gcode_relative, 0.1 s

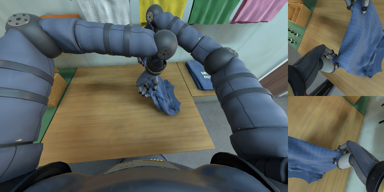R 604 -50 997, -6 -39 -92, 13 91 -39, 5, tips 16 41 122, 21 61 125, 4 62 124, -13 58 122, -27 58 109. L 401 -57 996, -19 -34 -92, -43 -81 39, 4, tips 17 -41 122, 21 -60 125, 4 -59 125, -13 -55 122, -28 -56 109. Base. Head -3 54. Camera 123 -4 1348, 58 -3 -81, -5 -100 0

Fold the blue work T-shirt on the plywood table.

T1 G91 G1 X0.6 Y-0.5 Z9.2 A0.0 B0.0 C0.0 S0.0
T2 G91 G1 X0.4 Y0.0 Z8.8 A0.0 B0.0 C0.0 S0.0
